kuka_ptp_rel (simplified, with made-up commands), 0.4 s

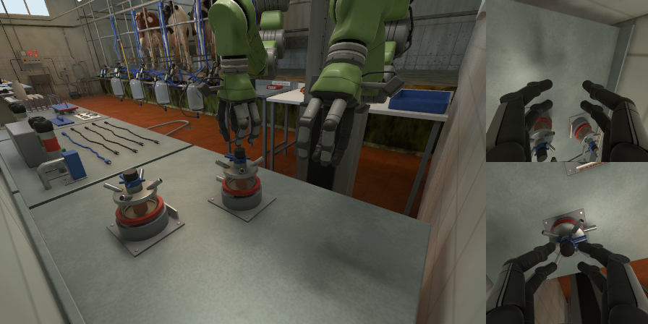R joints -24 13 45 57 66 -155 -166, 532 3 192, 0 0 -100, -24 -97 0, 33, tips 18 -25 146, 18 25 147, -18 25 147, -18 -25 147. L joints 4 -3 42 89 48 -130 -135, 571 231 215, 41 2 -91, 91 2 41, 46, tips 19 31 147, 18 -30 147, -18 -31 146, -18 31 146. Torso joints 829. Base. Camera 928 365 383, -67 -60 -44, -65 76 -4

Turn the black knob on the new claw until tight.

R: PTP_REL {A1 0.05, A2 0.14, A3 -1.16, A4 0.70, A5 -0.74, A6 0.84, A7 -0.78}
R: GRIP(33.8)
L: PTP_REL {A1 -0.07, A2 0.00, A3 0.02, A4 -0.02, A5 -0.02, A6 -0.01, A7 0.07}
L: GRIP(45.9)
